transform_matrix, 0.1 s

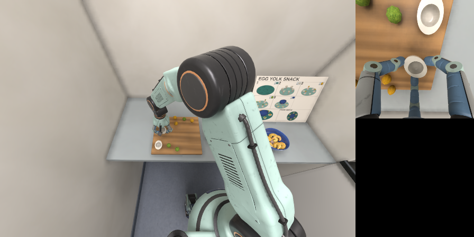R 413 302 8, 1 1 -100, 47 88 1, 43, tips 0 -30 146, 26 15 146, -26 14 146. Base. Head 0 54. Camera 43 211 642, 58 0 -81, 0 -100 0
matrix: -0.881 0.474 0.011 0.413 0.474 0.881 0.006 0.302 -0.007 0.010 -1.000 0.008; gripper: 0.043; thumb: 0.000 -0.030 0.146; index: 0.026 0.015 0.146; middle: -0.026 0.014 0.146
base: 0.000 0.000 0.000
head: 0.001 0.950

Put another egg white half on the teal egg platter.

matrix: -0.891 0.454 0.010 0.408 0.454 0.891 0.005 0.269 -0.006 0.009 -1.000 0.031; gripper: 0.028; thumb: 0.000 -0.026 0.145; index: 0.019 0.011 0.144; middle: -0.021 0.011 0.144
head: -0.002 0.950
